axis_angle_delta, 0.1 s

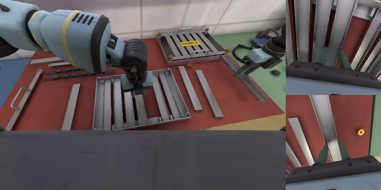R 497 -461 82, 1 -1 -100, 16 -99 1, 36. L 412 21 39, 3 0 -100, 18 -98 0, 36. Base. Head 0 60. Camera 190 0 419, 50 0 -87, 0 -100 0

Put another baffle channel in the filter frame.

right position: 0.0 0.0 0.0; gripper: 2.7
left position: 0.0 0.0 -0.8; rotation: 0.00 1.00 0.00 1.0; gripper: 2.6
base: 0.0 0.0 0.0
head: -0.1 -0.1
